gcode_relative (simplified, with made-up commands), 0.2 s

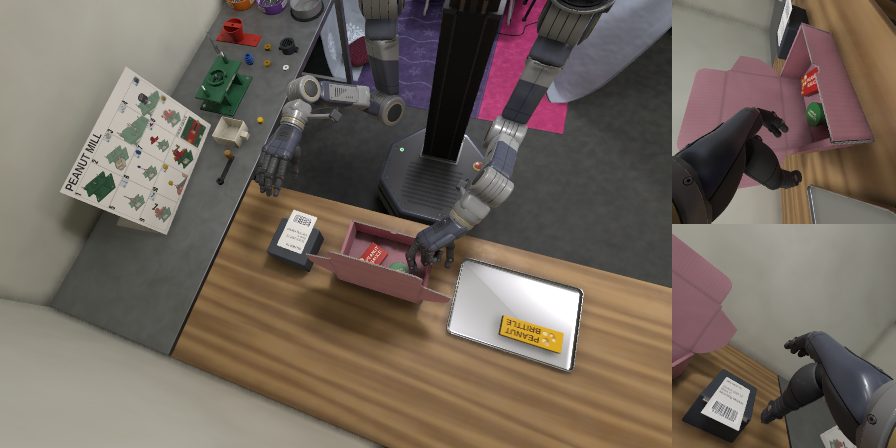R 566 -321 219, 67 1 -74, 74 1 67, 96, tips 15 -12 123, 21 106 124, 4 106 125, -13 107 122, -28 104 102. L 632 77 110, 60 18 -78, -39 92 -9, 64, tips 15 -7 124, 24 -86 125, 7 -86 125, -10 -40 66, -21 -39 60. Base. Camera 886 52 1008, -30 -25 -92, -33 93 -14

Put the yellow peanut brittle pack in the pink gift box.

T2 G91 G1 X1.2 Y29.6 Z-0.3 A-0.7 B1.2 C8.0 S64.2
